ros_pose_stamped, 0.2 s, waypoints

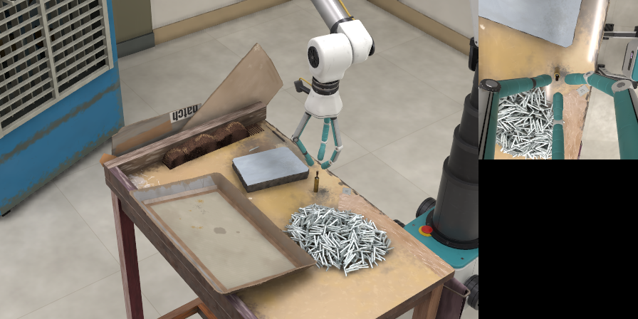R 569 -79 93, 0 0 -100, -87 49 0, 22, tips 0 -17 200, 15 8 200, -15 8 200. Camera 1634 911 1225, -50 -61 -62, -77 64 1
pose: {position: {x: 0.5686, y: -0.0787, z: 0.0931}, orientation: {x: -0.505, y: 0.863, z: -0.001, w: 0.000}}
gripper: {position: 0.0219}
thumb: {thumb_x: 0.0000, thumb_y: -0.0171, thumb_z: 0.1997}
index: {index_x: 0.0153, index_y: 0.0084, index_z: 0.1997}
middle: {middle_x: -0.0153, middle_y: 0.0084, middle_z: 0.1997}

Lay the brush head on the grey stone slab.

pose: {position: {x: 0.5695, y: -0.0782, z: 0.0849}, orientation: {x: -0.505, y: 0.863, z: -0.001, w: 0.000}}
gripper: {position: 0.0181}
thumb: {thumb_x: 0.0000, thumb_y: -0.0151, thumb_z: 0.1987}
index: {index_x: 0.0123, index_y: 0.0074, index_z: 0.1987}
middle: {middle_x: -0.0123, middle_y: 0.0074, middle_z: 0.1987}
